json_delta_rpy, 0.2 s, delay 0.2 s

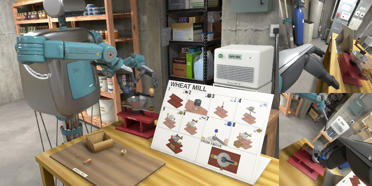R 435 -79 222, 2 6 -100, 24 97 7, 10, tips 15 34 124, 24 59 125, 6 59 125. L 388 215 167, 4 -82 -57, -99 -12 9, 96, tips 15 12 123, 21 -106 124, 4 -106 125. Base. Camera 1002 -1079 550, -43 85 -29, 90 43 -7

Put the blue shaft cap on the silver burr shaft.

{"right": {"position": {"x": 5.5, "y": 12.8, "z": -5.1}, "rotation": {"roll": 0.3, "pitch": 0.2, "yaw": 0.1}, "grip": 0.00}}
